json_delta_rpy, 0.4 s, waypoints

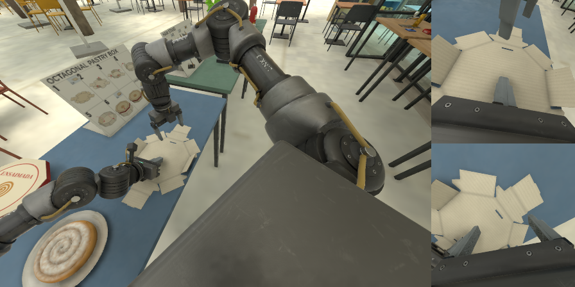R 559 -209 878, 0 0 -100, 11 -99 0, 103. L 504 -99 817, 37 -68 -63, -88 -48 0, 0. Base. Camera 105 -52 1336, 46 -42 -78, -68 -73 0

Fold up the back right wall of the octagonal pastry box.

{"right": {"position": {"x": 79.8, "y": 39.5, "z": -5.2}, "rotation": {"roll": -0.3, "pitch": -0.2, "yaw": -16.5}}, "left": {"position": {"x": 0.3, "y": 0.8, "z": -4.9}, "rotation": {"roll": 0.5, "pitch": 0.3, "yaw": 0.0}}}
